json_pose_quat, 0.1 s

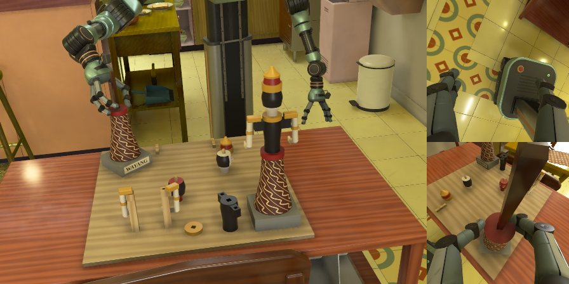R 596 -591 1027, 66 30 -68, 51 -85 11, 40, tips 0 -30 145, 12 18 144, -12 36 147. L 106 338 579, 29 -13 -95, 16 -97 19, 126, tips 0 75 145, 12 -74 147, -12 -74 147. Base. Camera 1926 -716 1571, -85 26 -46, 32 95 -6
{"right": {"position": [0.596, -0.591, 1.027], "rotation": [0.054, -0.878, -0.266, -0.393], "gripper": 0.040, "thumb": [0.000, -0.030, 0.145], "index": [0.012, 0.018, 0.144], "middle": [-0.012, 0.036, 0.147]}, "left": {"position": [0.106, 0.338, 0.579], "rotation": [0.081, 0.983, 0.094, 0.138], "gripper": 0.126, "thumb": [0.000, 0.075, 0.145], "index": [0.012, -0.074, 0.147], "middle": [-0.012, -0.074, 0.147]}, "base": [0.000, 0.000, 0.000]}

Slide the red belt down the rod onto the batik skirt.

{"right": {"position": [0.597, -0.591, 1.026], "rotation": [0.055, -0.879, -0.266, -0.393], "gripper": 0.043, "thumb": [0.000, -0.032, 0.145], "index": [0.012, 0.019, 0.144], "middle": [-0.012, 0.038, 0.147]}, "left": {"rotation": [0.081, 0.983, 0.095, 0.137]}}
